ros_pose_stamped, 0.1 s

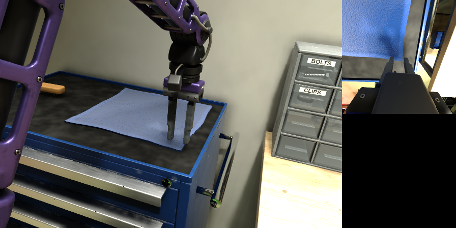R 484 -95 995, 0 0 -100, -5 -100 0, 28. Camera -83 -247 1304, 88 27 -40, 33 -94 8
pose: {position: {x: 0.4837, y: -0.0953, z: 0.9948}, orientation: {x: 1.000, y: -0.025, z: 0.000, w: 0.002}}
gripper: {position: 0.0279}

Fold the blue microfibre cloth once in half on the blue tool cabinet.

pose: {position: {x: 0.4837, y: -0.0953, z: 0.9878}, orientation: {x: 1.000, y: -0.025, z: 0.001, w: 0.001}}
